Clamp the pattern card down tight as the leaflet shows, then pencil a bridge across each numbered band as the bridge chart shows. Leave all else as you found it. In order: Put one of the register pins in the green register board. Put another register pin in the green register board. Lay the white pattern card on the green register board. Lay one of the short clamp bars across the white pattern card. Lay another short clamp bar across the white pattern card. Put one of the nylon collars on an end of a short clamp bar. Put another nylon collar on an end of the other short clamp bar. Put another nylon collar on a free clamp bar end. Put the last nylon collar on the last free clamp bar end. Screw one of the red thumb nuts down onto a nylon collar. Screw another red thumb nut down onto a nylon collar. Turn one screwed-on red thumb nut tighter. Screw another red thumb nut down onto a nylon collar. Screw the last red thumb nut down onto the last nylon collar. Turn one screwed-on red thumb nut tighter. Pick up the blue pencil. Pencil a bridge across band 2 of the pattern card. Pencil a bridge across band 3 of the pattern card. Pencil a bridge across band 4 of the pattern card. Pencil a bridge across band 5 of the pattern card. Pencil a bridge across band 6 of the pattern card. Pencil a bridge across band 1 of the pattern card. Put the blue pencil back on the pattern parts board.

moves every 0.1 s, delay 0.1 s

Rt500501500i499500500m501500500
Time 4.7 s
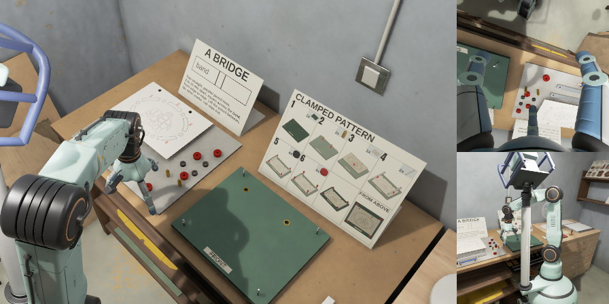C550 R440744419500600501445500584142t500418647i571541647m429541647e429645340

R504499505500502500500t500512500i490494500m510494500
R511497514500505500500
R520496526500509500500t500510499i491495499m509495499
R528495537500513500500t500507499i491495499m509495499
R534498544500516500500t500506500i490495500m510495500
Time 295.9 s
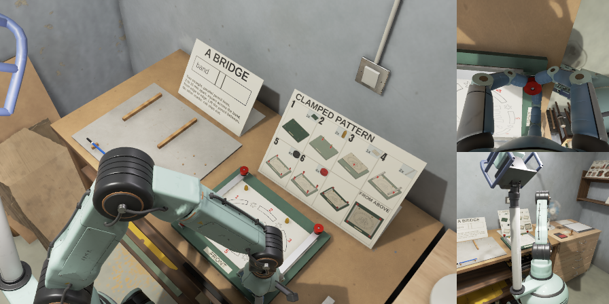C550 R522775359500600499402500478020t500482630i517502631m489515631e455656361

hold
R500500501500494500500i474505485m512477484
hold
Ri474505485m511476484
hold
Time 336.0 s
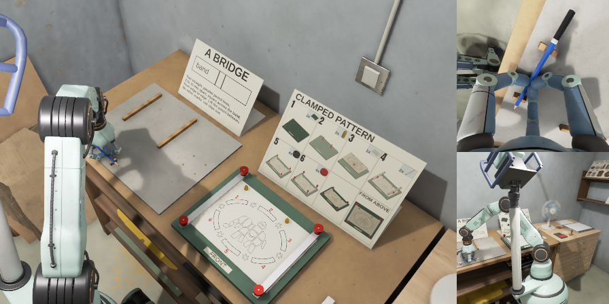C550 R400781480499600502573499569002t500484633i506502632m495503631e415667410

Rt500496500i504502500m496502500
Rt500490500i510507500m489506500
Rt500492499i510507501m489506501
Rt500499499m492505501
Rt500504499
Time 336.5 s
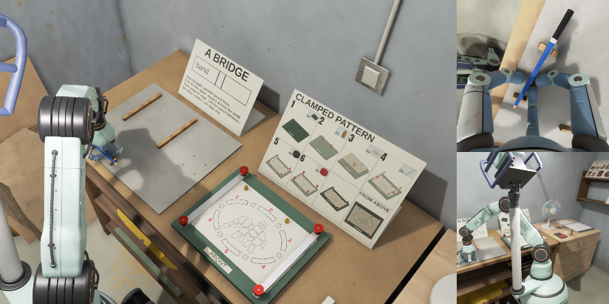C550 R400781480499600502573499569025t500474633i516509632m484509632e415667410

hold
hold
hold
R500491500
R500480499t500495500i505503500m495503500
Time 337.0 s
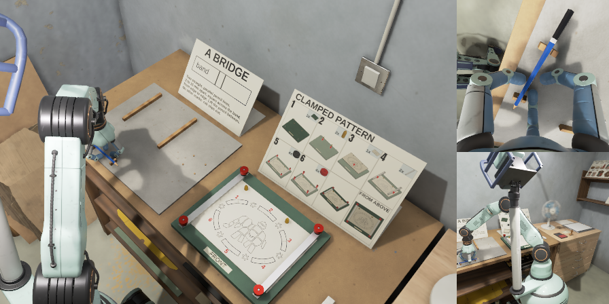C550 R400779480499600503573499569026t500479633i518510633m482510632e415667409

R498469497t500487503i515509507m485509507
R494461495t500484507
R487458488
R481458481
R479463479t500497502i501501500
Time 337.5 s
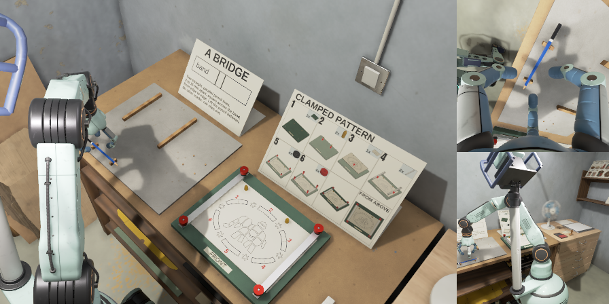C550 R395759474499600503573499569059t500462639i533519640m468519639e415658397

R481471481
R489485489t500500499
Rt500501499
hold
hold
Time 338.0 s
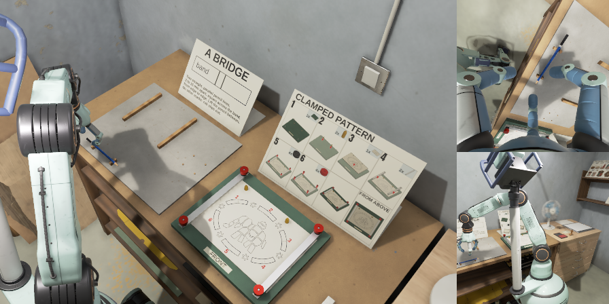C550 R390752469499600503573499569060t500462640i533519639m467519639e414654392

hold
hold
hold
hold
hold
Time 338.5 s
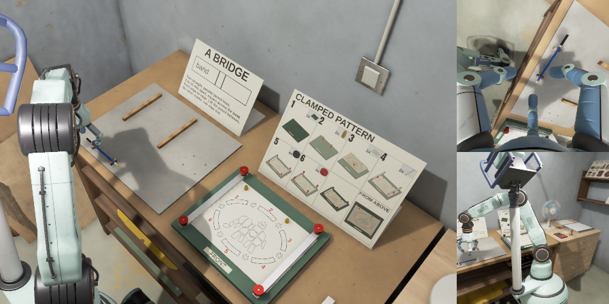C550 R390752469499600503573499569060t500462640i533519639m467519639e414654392

hold
hold
hold
hold
hold
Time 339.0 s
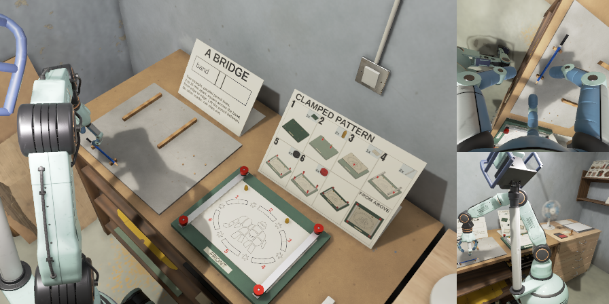C550 R390752469499600503573499569060t500462640i533519639m467519639e414654392

done
